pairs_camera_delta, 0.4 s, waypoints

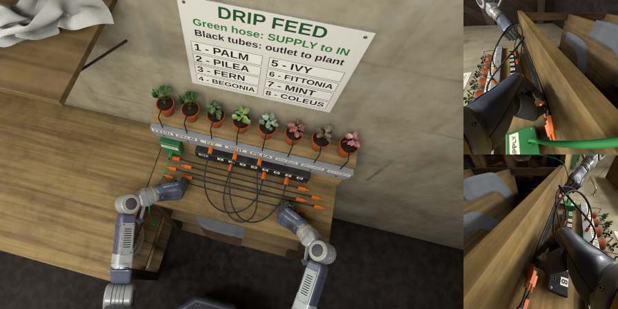R 214 198 1205, 19 -48 86, -97 -23 9, 1, tips 15 35 125, 16 58 126, 6 43 75, -10 40 66, -21 39 60. L -200 105 1240, 19 -48 86, -97 -23 9, 1, tips 14 -35 124, 16 -58 125, 7 -44 75, -10 -40 66, -22 -39 60. Base. Camera 1985, 1 -38 -93

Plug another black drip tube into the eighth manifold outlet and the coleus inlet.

R: position x=-11 y=+41 z=-15 rotation rx=+0.0 ry=+0.0 rz=+0.0 grip=+1 thumb thumb_x=+2 thumb_y=-1 thumb_z=+0 index index_x=+0 index_y=+0 index_z=+0 little little_x=+0 little_y=+0 little_z=+0 | L: position x=-10 y=+38 z=-14 rotation rx=-0.1 ry=+0.0 rz=+0.0 grip=+2 thumb thumb_x=+1 thumb_y=+0 thumb_z=+0 index index_x=-1 index_y=-2 index_z=+0 middle middle_x=+0 middle_y=+0 middle_z=+0 ring ring_x=+0 ring_y=+0 ring_z=+0 little little_x=+0 little_y=+0 little_z=+1 | base forward=+0 left=+0 turn_left=+0.0
